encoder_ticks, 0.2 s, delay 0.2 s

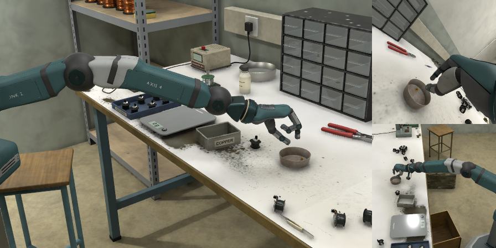R joints 78 67 45 2 0, 260 -848 79, 10 -48 -87, 19 -85 50, 6, tips 15 32 124, 15 61 125, 6 44 74. Torso joints 477. Camera -961 -830 656, 89 20 -40, 20 -98 -5
2932,2810,2555,2068,2046,6,15,32,124,15,61,125,6,44,74,477

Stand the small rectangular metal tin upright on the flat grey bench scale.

2932,2781,2597,2060,2048,6,15,32,124,15,61,125,6,44,73,477
